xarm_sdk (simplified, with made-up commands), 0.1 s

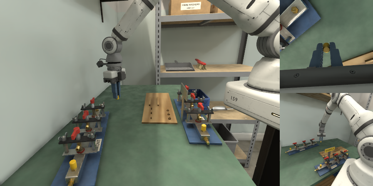R 590 -290 98, 0 0 -100, -65 -76 0, 14. Base. Camera 643 373 320, -23 -92 -31, -97 25 -3
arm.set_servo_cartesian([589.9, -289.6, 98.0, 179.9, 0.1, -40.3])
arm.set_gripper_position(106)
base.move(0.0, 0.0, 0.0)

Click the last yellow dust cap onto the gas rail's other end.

arm.set_servo_cartesian([639.2, -287.3, 94.2, 179.9, 0.1, -42.3])
arm.set_gripper_position(0)
base.move(0.1, 0.0, 0.0)
